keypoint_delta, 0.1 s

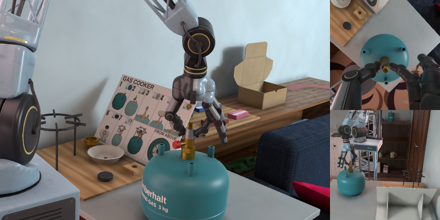R 101 439 1245, 2 97 25, 100 -1 -6, 20, tips 0 -23 175, 30 95 176, 0 21 178, -30 95 177. Camera 1454, 2 30 95, 100 -7 0

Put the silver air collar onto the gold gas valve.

R500496500495500501504500500t500499500i500500500m500501500r500500500
